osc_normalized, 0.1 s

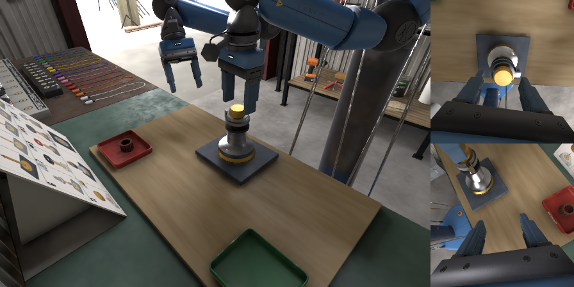R 506 -287 159, 19 54 -82, 94 -34 0, 66. L 503 -89 177, 0 -1 -100, -13 -99 1, 66. Base. Camera 886 257 441, -53 -60 -60, -73 68 -3

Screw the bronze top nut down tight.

[0.000, 0.000, 0.000, 0.000, 0.000, 0.000, -0.40, -0.008, 0.087, 0.035, -0.022, -0.034, 0.073, -0.41, 0.000, 0.000, 0.000]
